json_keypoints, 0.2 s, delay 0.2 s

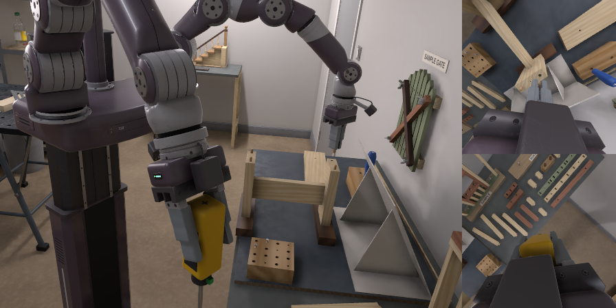R 587 -318 1248, 39 -6 -92, -15 -99 0, 46. L 485 443 1128, 0 0 -100, 29 96 0, 6. Base. Camera 848 -664 1572, -51 76 -41, 81 58 6
{"right": {"points": [540.6, -311.3, 1358.4, 592.1, -285.5, 1248.1, 582.3, -350.8, 1248.0]}, "left": {"points": [485.1, 443.1, 1248.0, 488.9, 455.0, 1127.9, 481.4, 430.0, 1128.1]}, "base": [0.0, 0.0, 0.000]}

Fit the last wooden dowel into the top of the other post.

{"right": {"points": [540.3, -311.8, 1359.4, 591.0, -290.7, 1249.0, 582.6, -346.4, 1248.9]}, "left": {"points": [486.2, 447.0, 1247.8, 489.2, 456.8, 1127.8, 483.7, 437.6, 1127.8]}, "base": [-0.1, 0.2, 0.000]}
